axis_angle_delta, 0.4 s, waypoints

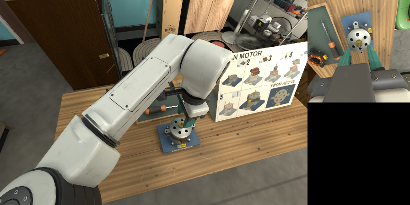R 698 36 174, 0 0 -100, -100 -3 0, 44. Base. Head -12 56. Camera 512 181 575, 55 -11 -83, -20 -98 0

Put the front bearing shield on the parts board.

position: 0.0 0.1 -5.2; rotation: -0.01 0.99 -0.16 0.3
base: 0.0 0.0 0.0
head: 0.1 0.0
